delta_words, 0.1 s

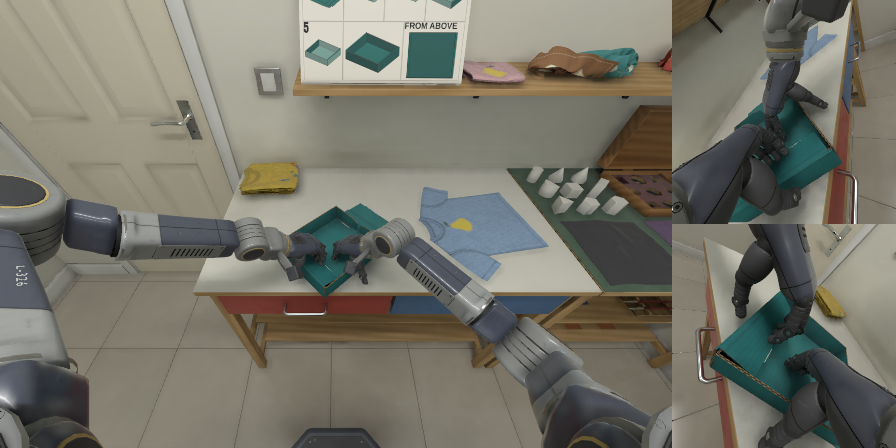R 38 626 433, 2 100 -2, -68 3 73, 96, tips 15 -13 123, 21 106 124, 4 107 125, -13 107 122, -28 104 102. L -69 592 412, 3 100 4, -73 5 -68, 47, tips 15 -16 124, 21 -78 126, 4 -78 125, -12 -78 121, -27 -81 109. Base. Head 0 46. Camera 1444, 0 72 70, 100 0 0

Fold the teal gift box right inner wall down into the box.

R right 1 down 12 near 4 tipnear 3 tipright 2t500500500i500500500m500494503r500500500l500501500 L left 1 down 6 tipaway 0 close 20t501483497i499510498m500505499r500502500l500503500 E500499
